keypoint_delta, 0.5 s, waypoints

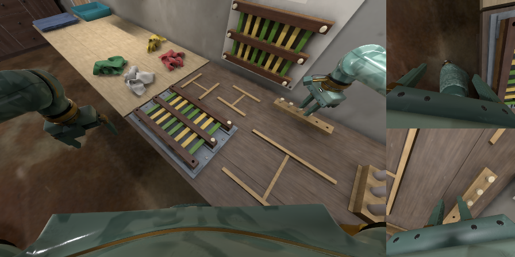R 475 416 363, 0 100 1, -3 -1 100, 31. L -333 390 213, 0 100 0, 91 0 42, 110. Base. Camera 518, 0 84 54, 100 0 0

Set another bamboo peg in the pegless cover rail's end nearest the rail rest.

R575517524499499495499499504 L500500500 B500500500
